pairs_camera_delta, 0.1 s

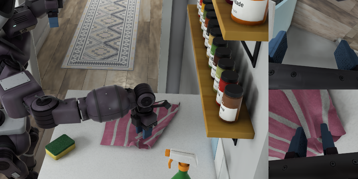R 37 162 1397, 1 81 58, 62 45 -64, 30. L -364 -317 1643, -1 81 59, -20 -58 79, 94. Camera 990, 1 -81 -59

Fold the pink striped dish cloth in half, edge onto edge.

R: position x=+2 y=+8 z=+3 rotation rx=-0.3 ry=+0.4 rz=-0.1 | L: position x=+0 y=+0 z=+0
